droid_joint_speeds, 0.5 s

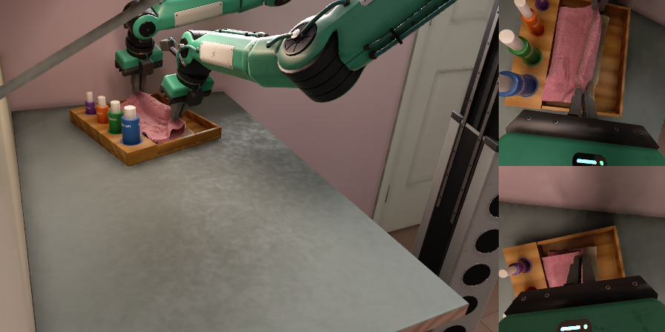R joints 38 33 -49 66 29 -81 82, 656 -401 79, 10 -32 -94, -84 -53 10, 4. L joints 43 -8 -78 59 35 -53 12, 553 -236 77, 25 -39 -88, -84 -55 1, 4. Torso joints 887. Base. Camera 545 823 523, -15 -86 -48, -99 13 7

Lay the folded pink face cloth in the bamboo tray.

[-0.12, 0.04, 0.01, 0.00, -0.02, 0.12, 0.01, 1.00, -0.09, -0.09, -0.05, -0.14, -0.10, 0.11, 0.04, 1.00, 0.000, 0.000, 0.000, 0.000]
